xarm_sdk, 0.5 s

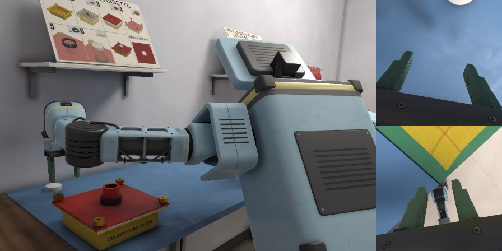R 397 -199 91, 0 -1 -100, -9 -100 1, 35. L 401 644 77, -1 -1 -100, 47 -88 0, 73. Base. Camera -659 612 410, 93 -34 -15, -34 -94 4
right.set_servo_cartesian([397.2, -199.2, 90.7, 179.5, 0.2, -4.9])
right.set_gripper_position(274)
left.set_servo_cartesian([401.1, 643.6, 77.0, 179.9, 0.5, 28.1])
left.set_gripper_position(565)
base.move(0.0, 0.0, 0.0)

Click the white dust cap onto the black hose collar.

right.set_servo_cartesian([397.4, -199.2, 90.4, 179.5, 0.2, -4.9])
left.set_servo_cartesian([470.9, 680.3, 51.7, 180.1, 0.3, 28.1])
base.move(0.0, -0.2, 0.0)
